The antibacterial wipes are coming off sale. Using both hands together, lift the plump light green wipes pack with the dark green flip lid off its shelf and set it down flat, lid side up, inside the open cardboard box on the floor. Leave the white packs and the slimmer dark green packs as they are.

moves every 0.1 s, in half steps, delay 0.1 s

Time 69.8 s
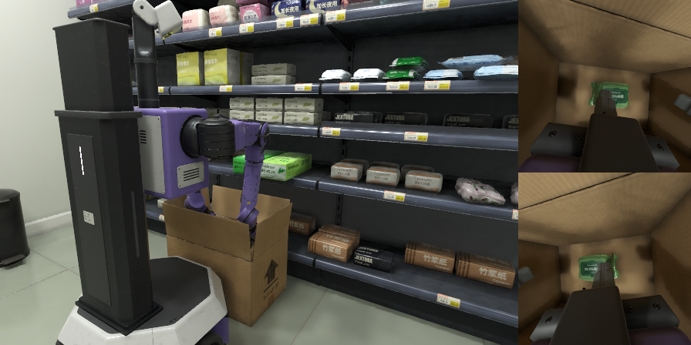C513 R491657566505586551588520458000e495526529 L452657591543586527577480440000e414527579

R500450500e500450500 L500450500e500450500
R500450500e500450500 L500450500e500450500
R500448500e500448500 L500448500e500450500
R500446500e500446500 L500446500e500446500
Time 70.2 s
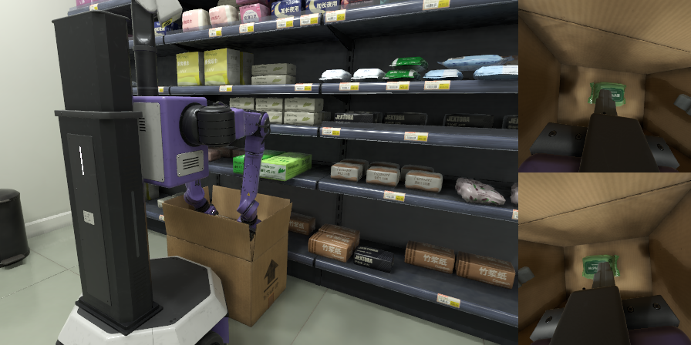C513 R491649566505586551588520458000e495518529 L452648591543586527577480440000e414518579

R500448500e500450500 L500448500e500450500
R500446500e500446500 L500446500e500448500
R500446500e500446500 L500446500e500446500
R500446500e500448500 L500446500e500448500
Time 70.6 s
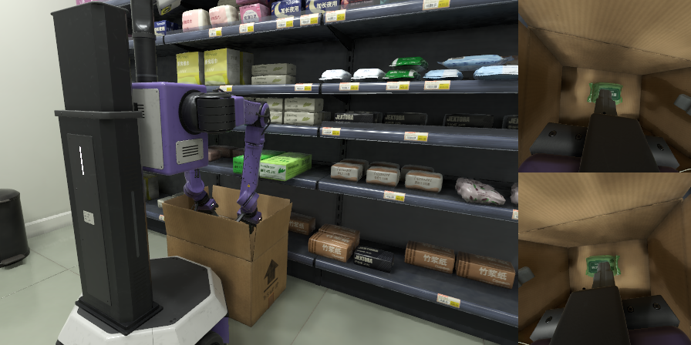C513 R491640566505586551588520458000e495509529 L452640591543586527577480440000e414509579

R500452500e500454500 L500452500e500454500
R500462500e500462500 L500462500e501464498
R500474500e500474500 L500474500e501476498
Re500486500 Le501486498
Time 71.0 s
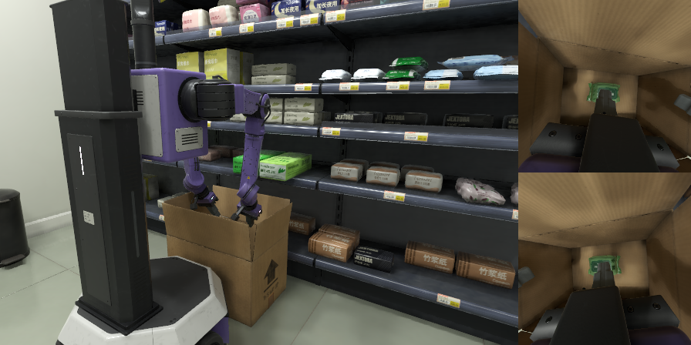C513 R491633566505586551588520458000e495503529 L452633591543586527577480440000e414503579

hold
hold
hold
R496456484489514507500 L486454490493500508500
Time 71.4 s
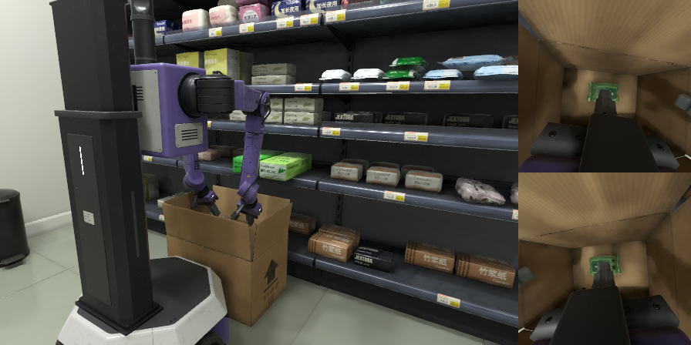C513 R491633566505586551588520458000e495502529 L452632591543586527577480440000e414502579

R494412467478528516500 L475412480485498516500
R491376455470540522500 L465378472478498523500
R486366450466544527500 L460368467475496526500
R480370448466548527500 L459368469475496528500
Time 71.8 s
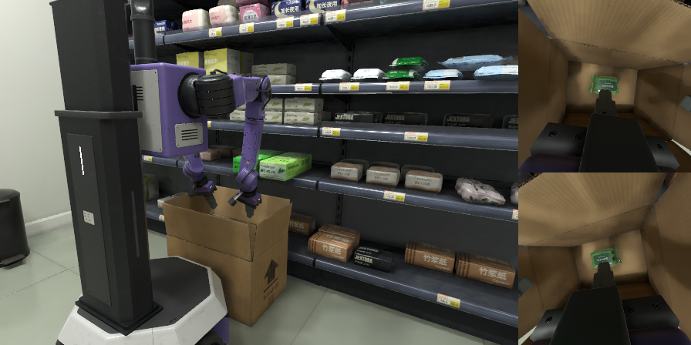C513 R490617560504592538577521440000e495483527 L447616587534592519580482443000e413483578

R475378446468550528540 L461374469477498526540
R460406446474556523540 L465400477481498519540
R446438446481562519540 L471428487487498515540
R433472446485566514540 L476458495491500508540
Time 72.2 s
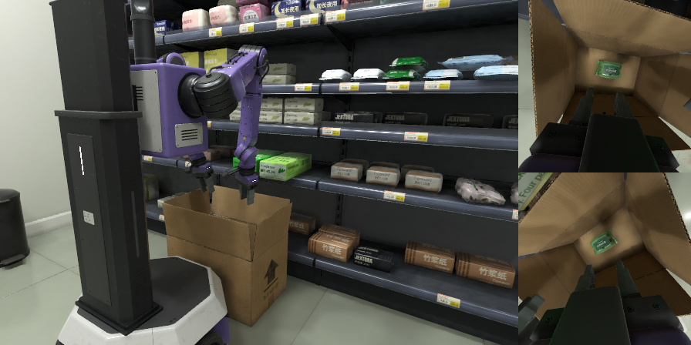C513 R485600552500597523552520417058e490465522 L441599583523597509583486446049e410464572

R426492448490568512500 L483474501496500505540
R424504447491570508500 L484484504497500501516
R422506449494570506500e457504512 L486488506
R422508449494568506500e478510510 L486490506
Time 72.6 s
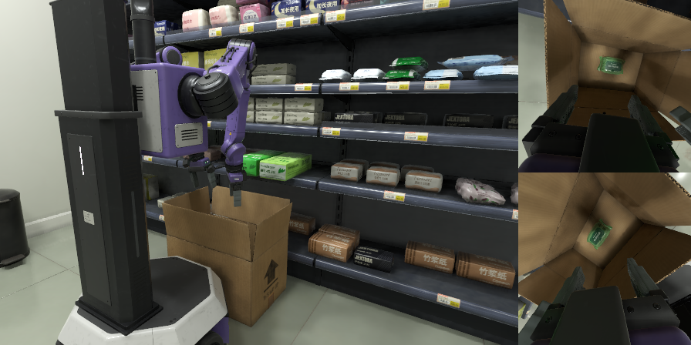C513 R473599544503598518515517403080e481463524 L439596583521598507583486446094e407461572

R420508448494568506500e508520509 L486490506
R420508448492568506500e535534509 L486488506
R420508448492568506500e555548511 L486488506
R420508446491568508500e564562511 L486488506
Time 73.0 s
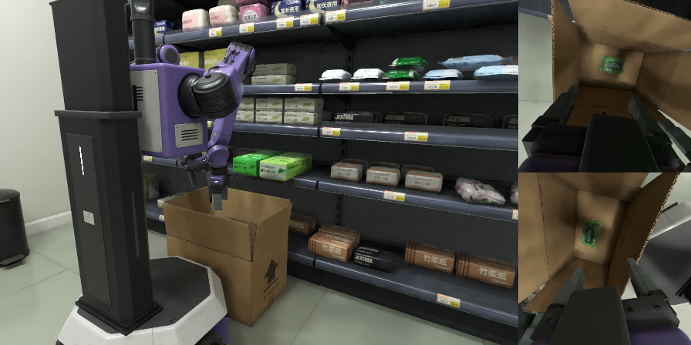C513 R459601535505599513476514404080e484467525 L436594584521597507583486446094e405459573

R425506450494566506500e551566511 L486490506
R446504465496548505500e533550508
hold
hold
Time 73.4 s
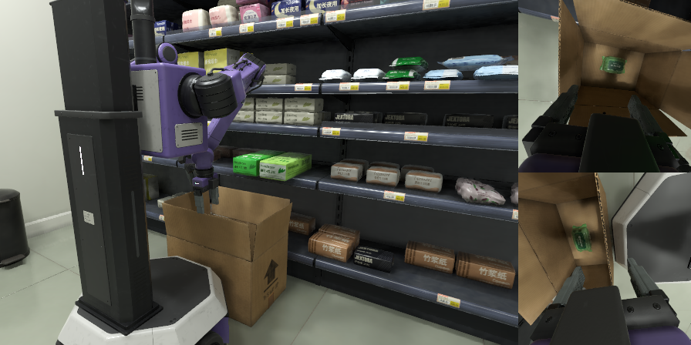C513 R450602529505599508448510415080e491476527 L434593585521598507583486446094e403458573

hold
R498500499
hold
R499522502
R503560505
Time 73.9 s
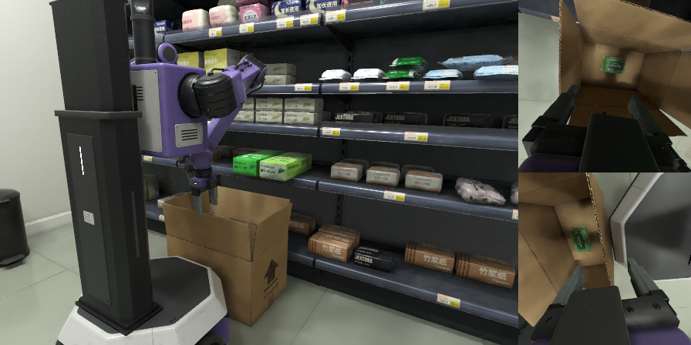C513 R449602529505599509448510415080e491477527 L434593585521598507583486446094e403458573

R506596508e509602518
R507618511e514620515
R506604508e510604509
R505570504500500500500e501568504
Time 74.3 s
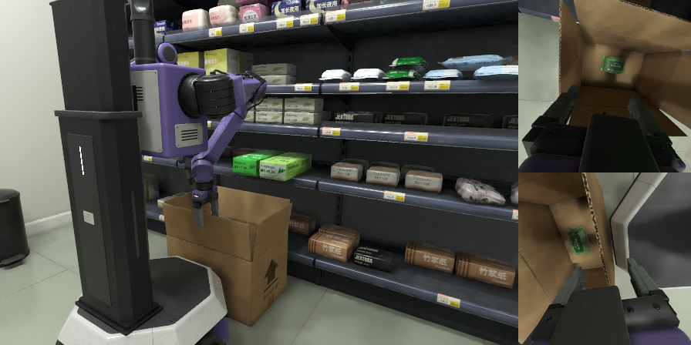C513 R450619530505600508448510415080e492493530 L434593585521598507583486446094e403458573

R502536501
R502514501
hold
hold
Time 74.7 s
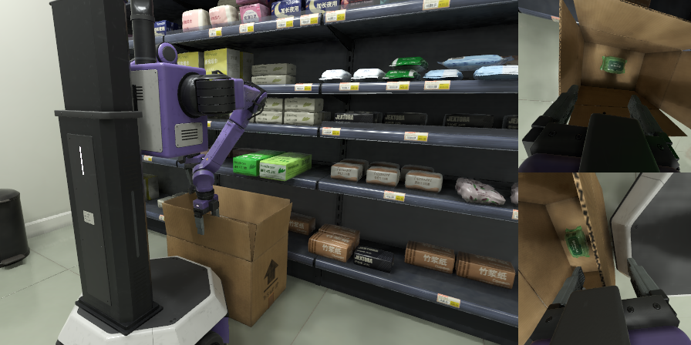C513 R450624530505600508448510415080e492498530 L434593585521598507583486446094e403458573

R500500500500500500460
R500498500500500500460
R500498500500500500460
R500498500500500500460
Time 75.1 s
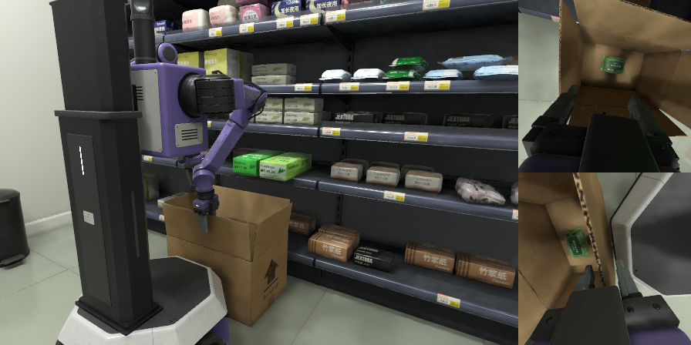C513 R451623530505600508448510415032e492497530 L434593585521598507583486446094e403458573

R500500500500500500468
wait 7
R505500497
R516498490
R534496479
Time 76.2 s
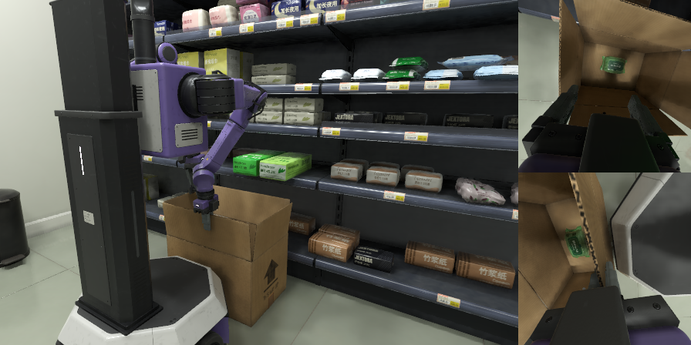C513 R451623530505600508448509415007e492497530 L434593585521598507583486446094e403458573

R556492467
R578490451
R597490438
R613492426
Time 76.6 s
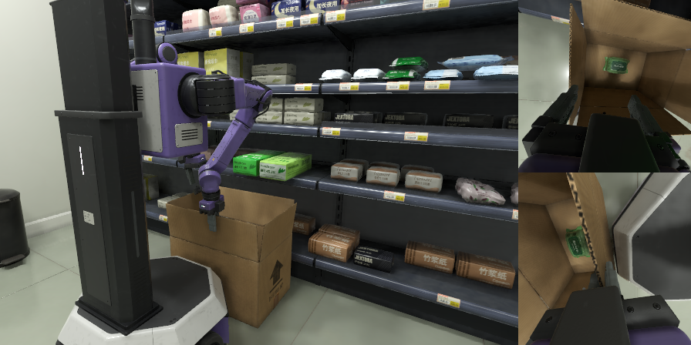C513 R460623525504599509449510414007e502496526 L434593585521598507583486446094e403458573

R621494420
R623496419
R623496419
R623496419e577474425
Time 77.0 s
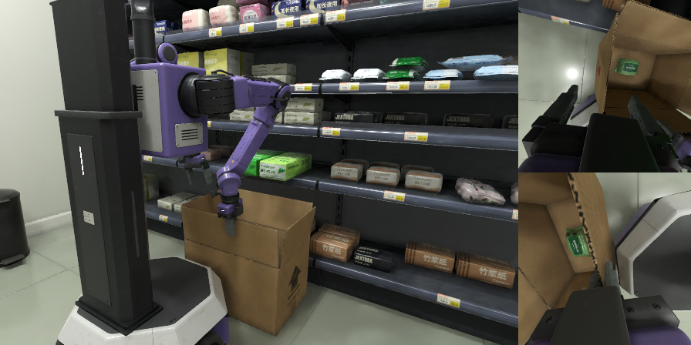C513 R479622513504599510448510415007e518493515 L435593585521598507583486446094e403458573

R623496419
R624498417
R624498417
R623496414497504497500
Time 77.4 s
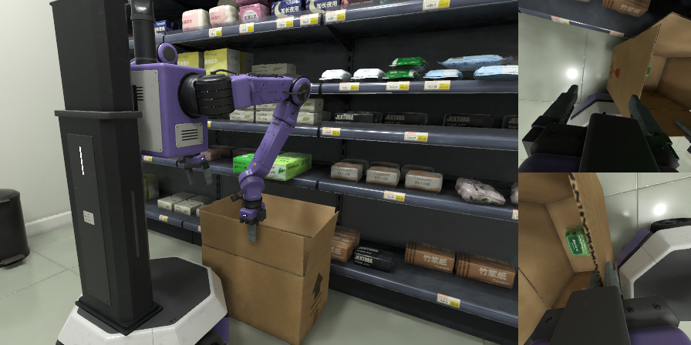C513 R500622501504599509448510415007e530490499 L434593585521598507583486446094e403458573

R621496414
R616496410499508497500
R616496410499512496500
R615496406499514496500
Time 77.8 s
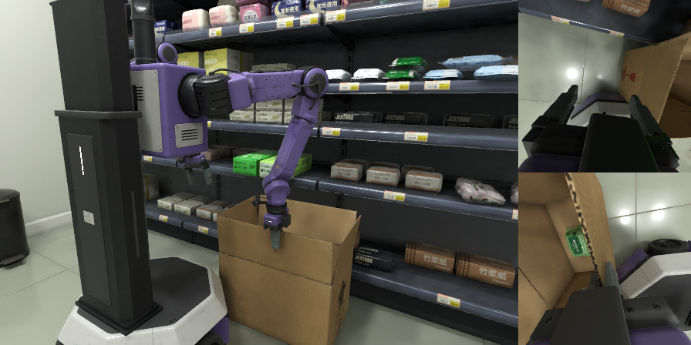C513 R519622487504600509448509415007e538486481 L434593585521598507583486446094e403458573

R615496406497514495500
R613496405497514495500
R613496405497514495500
R612496403497514495500
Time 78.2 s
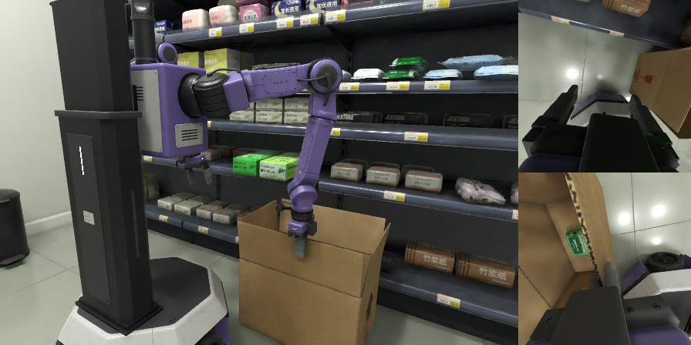C513 R538622472504600509444509418007e541483461 L435593585521598507583486446094e403458573

R609498398497514495500
R588498412497514495500
R553498443
R525496474
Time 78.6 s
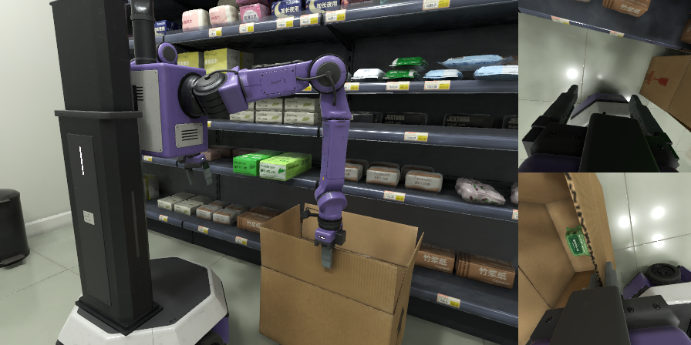C513 R554622457504600509439510421007e539485445 L435593585521598507583486446094e403458573

hold
hold
hold
hold
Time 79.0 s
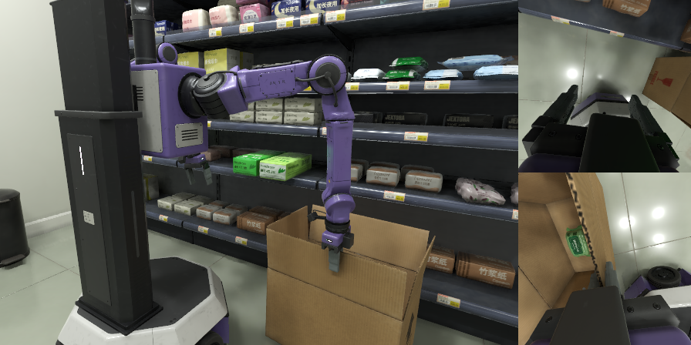C513 R556622455505600508438510422007e539485445 L435593585521598507583486446094e403458573

R503502499
R501506498
R501506498
R503506499499500497540
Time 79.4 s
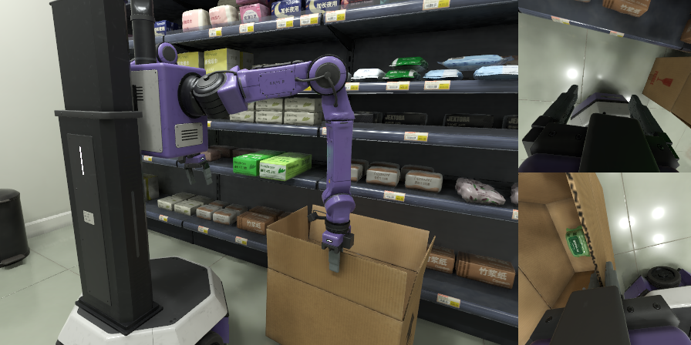C513 R556623455505600508438509422007e539485445 L434593585521598507583486446094e403458573

R504502501501500498540
R504500501501500498540
R500500500501500498529
R500500500
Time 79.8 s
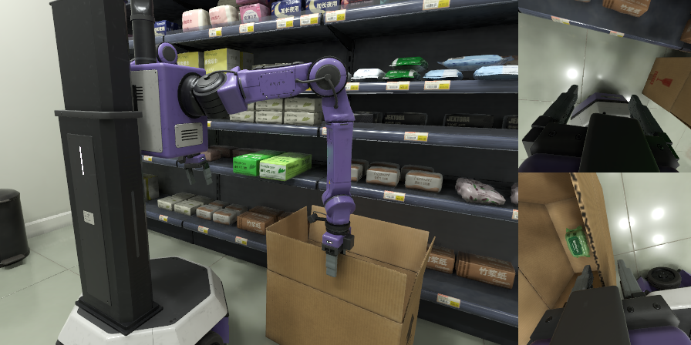C513 R556623455505600508439509422049e539486445 L434593585521598507583486446094e403458573

hold
R498498499
R498488499
R500470500
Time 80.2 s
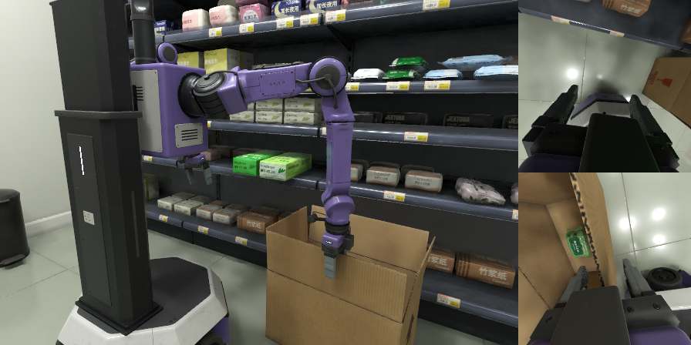C513 R556623455506600508439510422065e539485445 L434593585521598507583486446094e403458573

R502432501
R500398500
R500372500
R499370497
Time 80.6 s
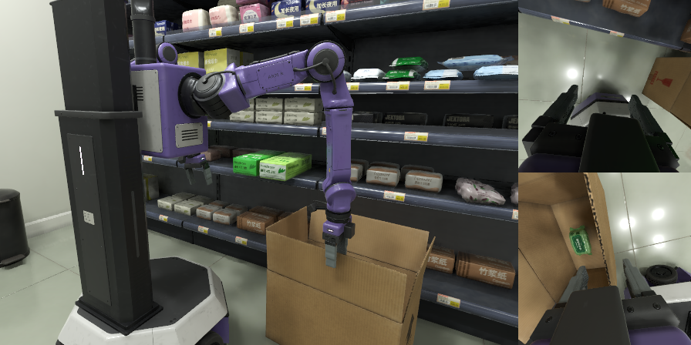C513 R556609455506599508439510422065e536472445 L434593585521598507583486446094e403458573

R499404497
hold
hold
hold
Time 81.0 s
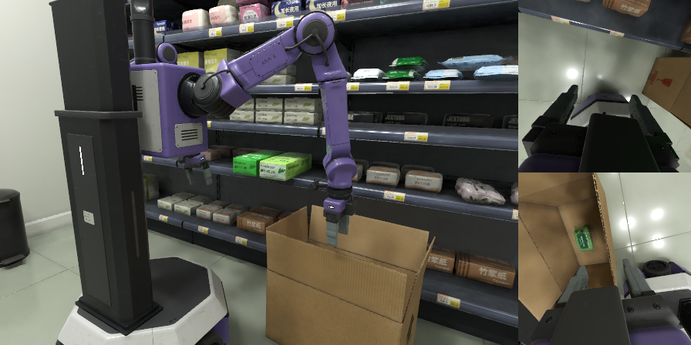C513 R556597455506599508439510422065e531462445 L434593585521598507583486446094e403458573

R500498500
hold
hold
hold
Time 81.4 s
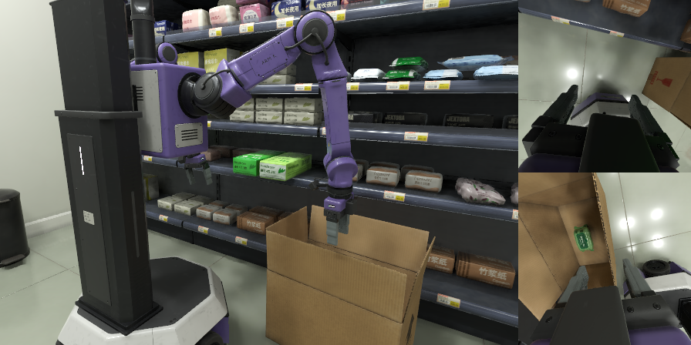C513 R556597455506600508439510422065e530461445 L434593585521598507583486446094e403458573

hold
hold
hold
hold
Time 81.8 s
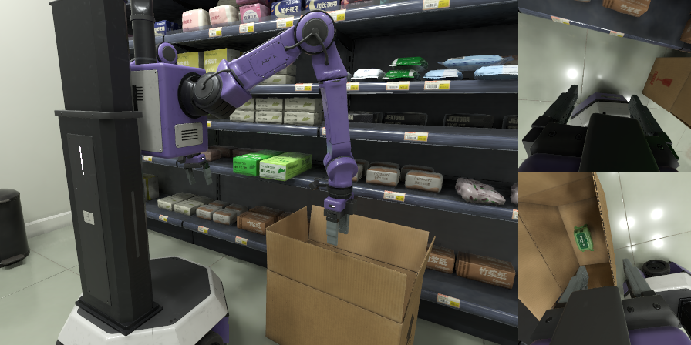C513 R556597455506600508439510422065e530461445 L434593585521598507583486446094e403458573

hold
hold
hold
hold
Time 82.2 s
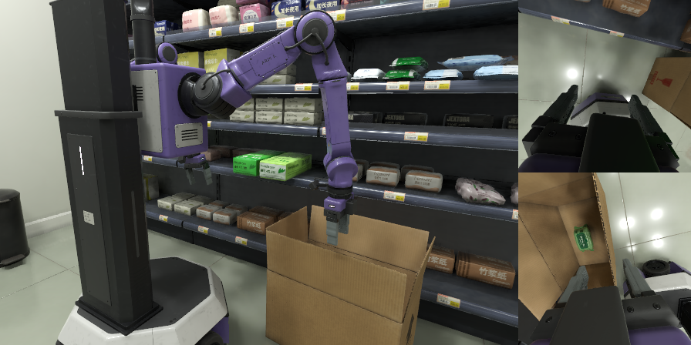C513 R556597455506600508439510422065e530461445 L434593585521598507583486446094e403458573

done
